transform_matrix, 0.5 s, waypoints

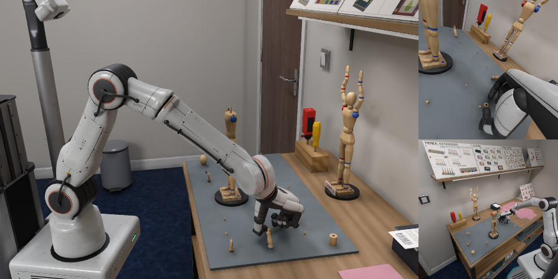R 623 104 19, -13 12 -98, 68 74 0, 13, tips 24 42 155, 25 91 156, 9 62 106, -14 57 94, -30 55 85. Camera 626 -925 697, -16 92 -35, 99 16 -3
matrix: -0.726 0.675 -0.131 0.623 0.665 0.738 0.117 0.104 0.175 -0.002 -0.984 0.019; gripper: 0.013; thumb: 0.024 0.042 0.155; index: 0.025 0.091 0.156; middle: 0.009 0.062 0.106; ring: -0.014 0.057 0.094; little: -0.030 0.055 0.085

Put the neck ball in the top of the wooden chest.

matrix: -0.727 0.676 -0.124 0.623 0.665 0.737 0.118 0.104 0.171 0.003 -0.985 0.008; thumb: 0.024 0.042 0.154; middle: 0.009 0.062 0.105
